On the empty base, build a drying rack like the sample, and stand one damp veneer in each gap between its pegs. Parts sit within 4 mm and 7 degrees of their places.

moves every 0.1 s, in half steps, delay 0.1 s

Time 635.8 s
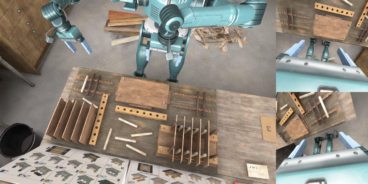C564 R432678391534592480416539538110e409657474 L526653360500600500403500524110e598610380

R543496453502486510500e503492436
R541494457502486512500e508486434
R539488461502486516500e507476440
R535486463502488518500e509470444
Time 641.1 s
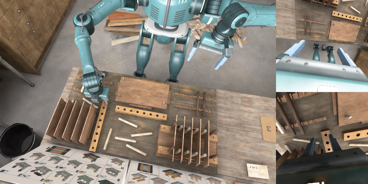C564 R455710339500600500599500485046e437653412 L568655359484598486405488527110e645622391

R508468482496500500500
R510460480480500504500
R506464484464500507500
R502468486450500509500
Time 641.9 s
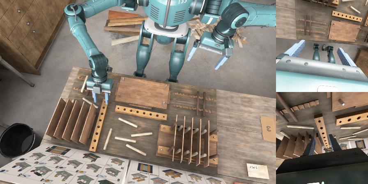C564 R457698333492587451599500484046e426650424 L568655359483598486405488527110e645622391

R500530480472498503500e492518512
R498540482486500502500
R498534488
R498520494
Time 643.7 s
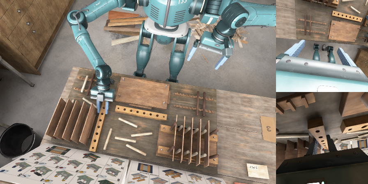C564 R457714325491577437599500485030e426659425 L568655359484598486405488527110e645622391

hold
hold
R500480502500498500500
R504458506500494500500
R518442514498482500500
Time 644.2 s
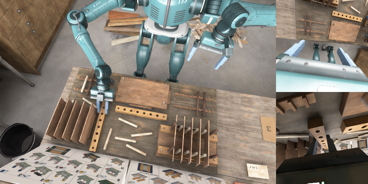C564 R456713325491577437599500486029e425659425 L568655359484598486405488527110e645622391

R531444527498468500500
R535450533498458500500
R537460535500452500500e477476533
R539468539500450498500
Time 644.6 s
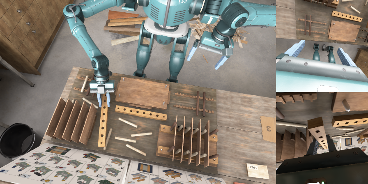C564 R462702330504576436600500507029e421654430 L568655359484598486405488527110e645622391

R541472541500450498500
R541474543498448500500
R541476545498448500500
R543480547500450500500
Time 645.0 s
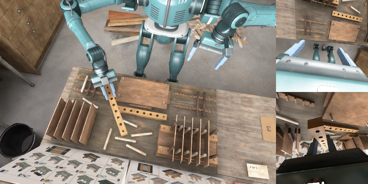C564 R470696339528577442590500543029e417652437 L568655359484598486405488527110e645622391

R541484547500450500500
R541486549500450498500
R541488551500450498500
R543490551498450500500
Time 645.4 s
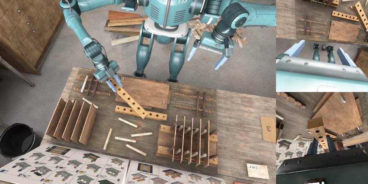C564 R479692350547577456568500573029e416653440 L568655359484598486405488527110e645622391

R543494551498450500500
R543500553500450500500
R541508555500452498500
R539530553500464498500e500510500
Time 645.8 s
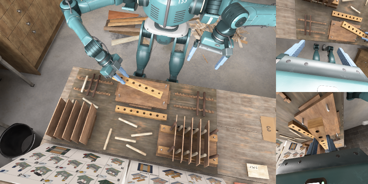C564 R488691361559577476537500593029e416654439 L568655359484598486405488527110e645622391

R535548547500478500500
R521550529500488500500
R506540510
R500526502
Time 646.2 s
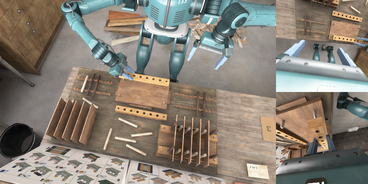C564 R495699370563577488518500598029e417657439 L568655359484598486405488527110e645622391

hold
hold
hold
hold
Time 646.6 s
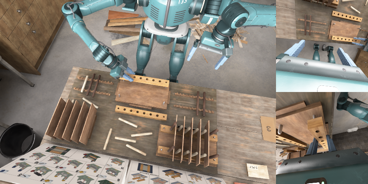C564 R495703371563577489518500598029e417659439 L568655359484598486405488527110e645622391

R502500494498500502500
R506502490498498504500
R506508494
R502514498
R500522500
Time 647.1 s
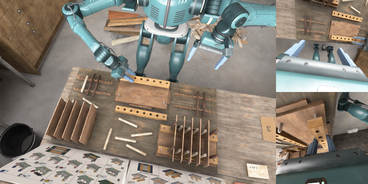C564 R496704369562578489517501599029e417659437 L568655359484598486405488527110e645622391

R498528500
R500528500
R500526500
R500516500
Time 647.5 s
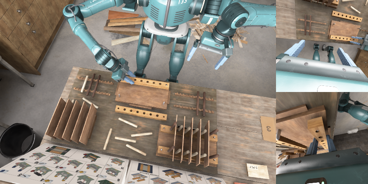C564 R496709370562578489516501599029e418661437 L568655359484598486405488527110e645622391

hold
hold
R500504500500500500511
hold
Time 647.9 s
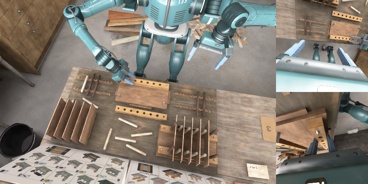C564 R496710370562577489516501599029e418662437 L568655359484598486405488527110e645622391

hold
hold
R496488502
R488468502
